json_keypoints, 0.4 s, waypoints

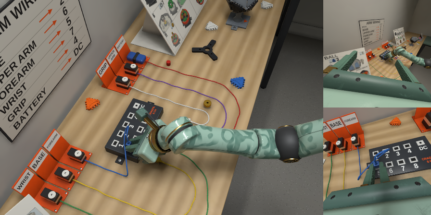R 656 -106 59, 71 1 -71, 0 -100 -1, 14. L 454 296 404, 65 -72 -24, -76 -63 -18, 110. Base. Camera 392 231 826, 25 -52 -82, -92 -39 -4
{"right": {"points": [571.1, -106.4, 144.3, 656.0, -88.8, 59.6, 655.9, -122.8, 59.3]}, "left": {"points": [375.7, 382.7, 432.7, 404.5, 255.6, 392.3, 503.1, 337.0, 415.5]}, "base": [0.0, 0.0, 0.000]}

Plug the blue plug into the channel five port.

{"right": {"points": [571.3, -105.9, 140.5, 656.0, -95.8, 55.5, 655.9, -115.8, 55.4]}, "left": {"points": [374.8, 382.9, 432.7, 403.8, 255.8, 392.3, 502.3, 337.3, 415.7]}, "base": [-0.2, -0.1, 0.001]}
